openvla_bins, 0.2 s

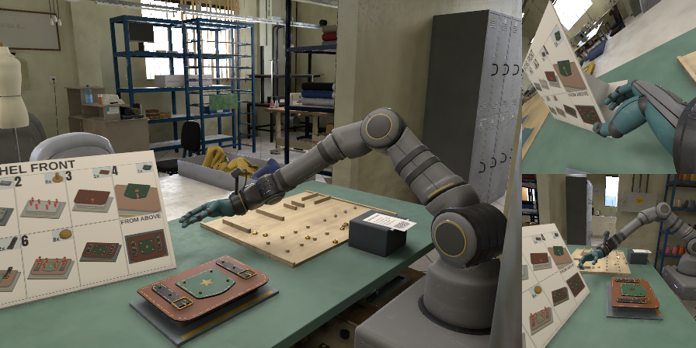R -177 115 980, -71 38 -59, -59 15 80, 37, tips 13 15 104, 18 64 105, 3 64 105. Base. Camera 450, -1 -97 -24

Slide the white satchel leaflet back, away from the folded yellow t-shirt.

123 128 138 110 148 130 117 128 128 128 128 128 128 128 128 128 128 128 128
